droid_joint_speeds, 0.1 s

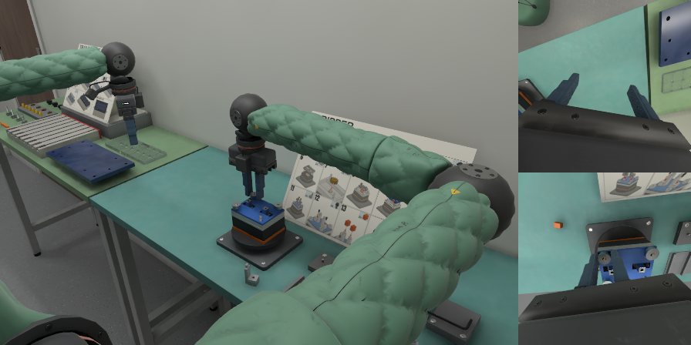R joints 86 21 -85 95 -94 93 81, 776 69 968, 0 0 -100, -14 -99 0, 24. L joints 104 63 -98 98 96 -93 -10, 785 459 1063, 0 0 -100, 71 71 0, 88. Torso joints 642. Camera 6 -388 1487, 77 44 -46, 47 -88 -5

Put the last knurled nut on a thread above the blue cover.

[0.05, 0.00, 0.04, 0.00, 0.06, 0.06, 0.01, 0.68, 0.00, 0.00, 0.00, 0.00, 0.00, 0.00, 0.00, 0.20, 0.000]
